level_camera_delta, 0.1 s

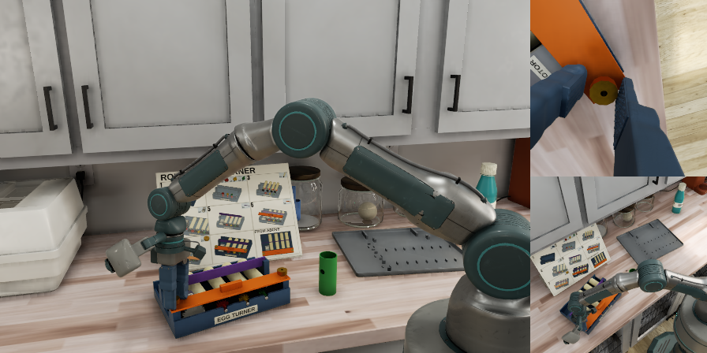R -238 553 895, -4 99 -12, -33 -12 -93, 35. Base. Camera 648, -1 26 97, 100 2 0

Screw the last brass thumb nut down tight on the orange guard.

R508500499500443500500 B500500500
